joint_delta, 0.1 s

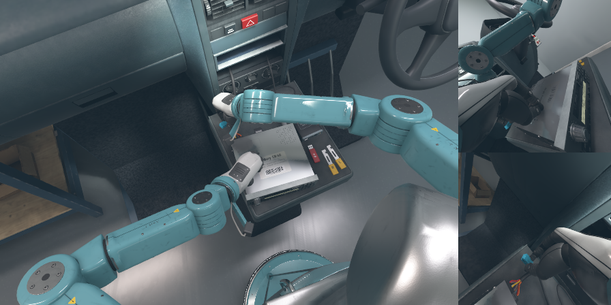R joints 74 4 -77 72 35 -66 52, 589 62 45, 0 3 -100, 95 32 1, 1, tips 15 35 124, 16 58 126, 7 44 63. L joints 75 49 -98 129 12 -37 61, 421 41 64, 22 -28 -93, -59 73 -36, 0, tips 14 -47 120, 22 -50 125, 4 -49 123. Torso joints 270. Base. Camera 189 139 804, 37 -6 -93, -34 -94 -7

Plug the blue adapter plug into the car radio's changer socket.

R510524490507567554398499t502516494i503483493m500501500 L493494493487497500497500t504482490i496520490m501507496 B500500500
